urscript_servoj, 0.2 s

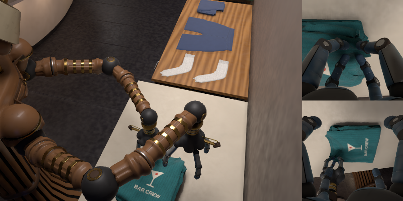R joints 64 108 -89 89 106 -94 -154, 690 -474 1149, -4 -4 -100, -100 1 4, 179, tips 0 -99 179, 100 0 179, 0 99 179, -99 0 179. L joints -4 84 -92 81 84 -87 -6, 604 -241 916, 0 0 -100, 1 100 0, 30, tips 0 25 179, 25 0 179, 0 -25 179, -25 0 179. Torso joints 301. Base. Camera 325 -988 2131, 25 65 -72, 93 -36 0
servoj([1.1134, 1.8815, -1.5554, 1.5608, 1.8579, -1.6344, -2.6837]) # right
rq_move(21) # right
set_thumb([0.000, -0.099, 0.179]) # right
set_index([0.100, 0.000, 0.179]) # right
set_middle([0.000, 0.099, 0.179]) # right
set_ring([-0.099, 0.000, 0.179]) # right
servoj([-0.0706, 1.4656, -1.6114, 1.4077, 1.4657, -1.5130, -0.1000]) # left
rq_move(216) # left
set_thumb([0.000, 0.025, 0.179]) # left
set_index([0.025, 0.000, 0.179]) # left
set_middle([0.000, -0.025, 0.179]) # left
set_ring([-0.025, 0.000, 0.179]) # left
set_torso([0.301])
set_base([0.000, 0.000, 0.0000])

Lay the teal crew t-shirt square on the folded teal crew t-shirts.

set_middle([0.000, 0.100, 0.179]) # right
set_ring([-0.100, 0.000, 0.179]) # right
servoj([-0.0656, 1.4557, -1.6164, 1.4137, 1.4548, -1.5061, -0.0974]) # left
rq_move(215) # left
set_base([0.000, 0.000, 0.0001])
